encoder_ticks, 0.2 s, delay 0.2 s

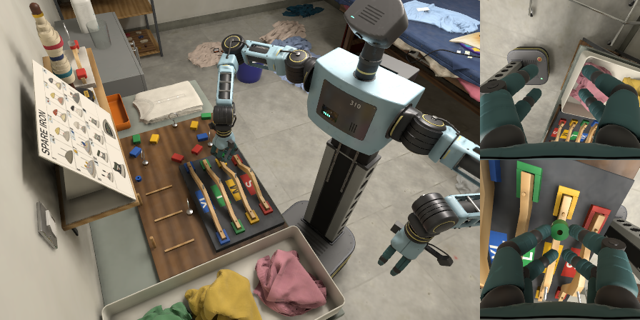R joints 73 80 -95 124 -104 75 48, 365 -315 127, 0 -1 -100, -100 5 0, 19, tips 19 -17 131, 19 18 131, -19 10 128, -19 -10 128. L joints 105 92 -94 123 -85 99 31, 359 379 292, 0 0 -100, 100 0 0, 54, tips 18 35 131, 19 -35 131, -19 -34 131, -19 35 131. Torso joints 791. Base. Camera 922 362 1091, -46 -48 -75, -74 68 2
2884,2963,973,3456,860,2897,2596,19,19,-17,131,19,18,131,-19,10,128,-19,-10,128,3239,3097,979,3450,1086,3178,2403,54,18,35,131,19,-35,131,-19,-34,131,-19,35,131,791,0,0,2048

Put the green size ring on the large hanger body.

2947,2715,1029,3306,924,3000,2674,4,19,-13,129,19,10,128,-19,9,128,-19,-11,128,3239,3099,979,3452,1086,3178,2403,54,18,35,131,19,-36,131,-19,-35,131,-19,35,130,791,0,0,2048
